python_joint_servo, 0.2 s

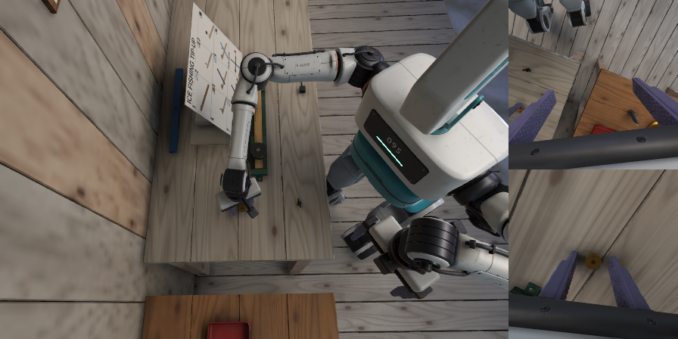R joints 99 27 -113 81 -79 73 -33, 528 -152 15, 0 0 -100, 99 -11 0, 52. L joints -25 140 57 105 138 -94 52, 360 200 321, 0 0 -100, 0 100 0, 128. Torso joints 318. Base. Camera 610 148 1074, -17 -35 -92, -86 51 -4
right.servo_j([1.731, 0.466, -1.978, 1.422, -1.371, 1.266, -0.569])
right.gripper.move(0.052)
left.servo_j([-0.435, 2.448, 0.994, 1.826, 2.405, -1.642, 0.907])
left.gripper.move(0.128)
torso.move(0.318)
base.move(0.000, 0.000, 0.000)

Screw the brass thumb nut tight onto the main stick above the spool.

right.servo_j([1.731, 0.466, -1.978, 1.423, -1.372, 1.265, -0.568])
right.gripper.move(0.012)
